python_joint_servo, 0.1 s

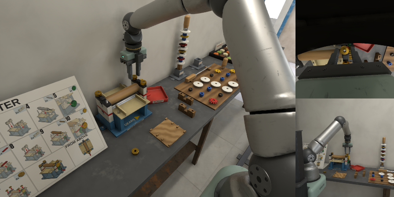R joints 37 46 38 79 -30 64 5, 630 -146 176, 0 0 -100, 1 -100 0, 36. Torso joints 514. Base. Camera 111 284 569, 55 -56 -62, -70 -72 2
arm.servo_j([0.642, 0.808, 0.663, 1.383, -0.516, 1.126, 0.081])
arm.gripper.move(0.036)
torso.move(0.514)
base.move(0.000, 0.000, 0.000)

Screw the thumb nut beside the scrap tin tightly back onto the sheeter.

arm.servo_j([0.689, 0.835, 0.750, 1.387, -0.588, 1.148, -0.346])
